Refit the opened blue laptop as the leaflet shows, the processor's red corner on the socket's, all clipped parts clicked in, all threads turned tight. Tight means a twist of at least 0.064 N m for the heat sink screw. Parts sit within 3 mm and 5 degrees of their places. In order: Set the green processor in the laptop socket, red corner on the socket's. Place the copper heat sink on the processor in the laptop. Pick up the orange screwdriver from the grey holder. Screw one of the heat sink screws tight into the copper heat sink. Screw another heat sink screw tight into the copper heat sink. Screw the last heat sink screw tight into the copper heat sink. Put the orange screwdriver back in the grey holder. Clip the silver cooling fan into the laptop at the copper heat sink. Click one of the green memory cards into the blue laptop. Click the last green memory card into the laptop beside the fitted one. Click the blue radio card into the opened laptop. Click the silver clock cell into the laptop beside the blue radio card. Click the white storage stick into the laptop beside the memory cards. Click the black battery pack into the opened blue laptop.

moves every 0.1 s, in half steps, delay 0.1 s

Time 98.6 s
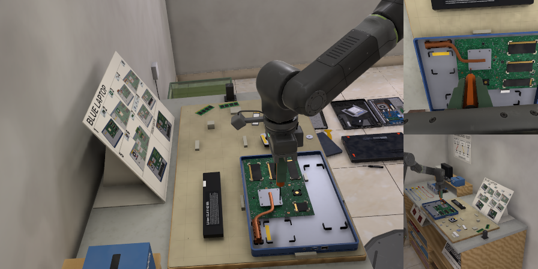C533 R528649428500600500496500600017e605546454

R503502500
R503504500
R503502503
R501502502
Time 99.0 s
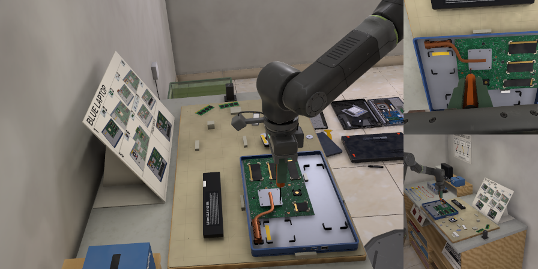C533 R528650428500600500496500600017e605546454

R501502502
hold
hold
R503500503
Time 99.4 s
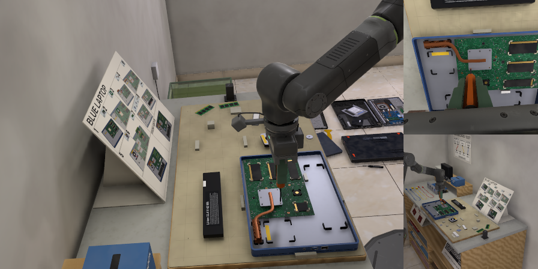C533 R528650428500600500496500600017e605546454

R503504503498508501500
R503504503500548500500
R501504502500590500500
R501504502500610500500
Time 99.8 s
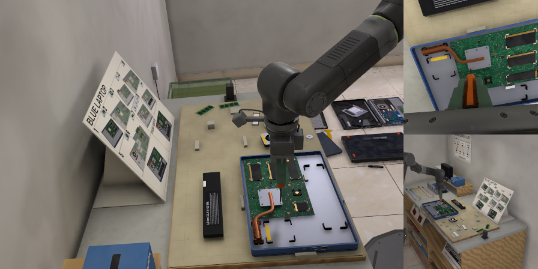C533 R528650428500600500521500598017e605546454

R501504502500612500500
R501504502502612499500
R501504502502614499500
R501504502501614502500
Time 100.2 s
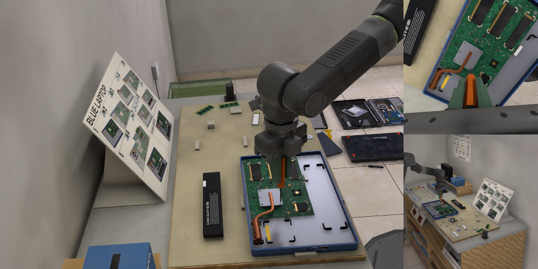C533 R528650428501600500587500549017e605546454

R501504502501612502500
R501504502500612500500
R501504502500614500500
R501504502500614500500
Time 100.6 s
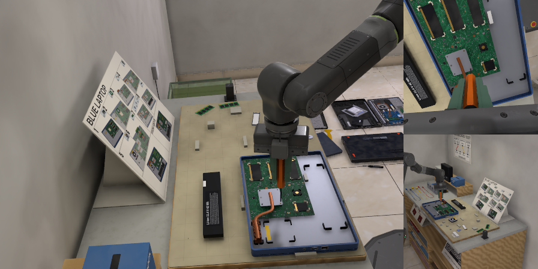C533 R529650428500600500594500466017e605546454

R501504502500612500500
R501504502500612500500
R501504502500614500500
R501504502501614502500
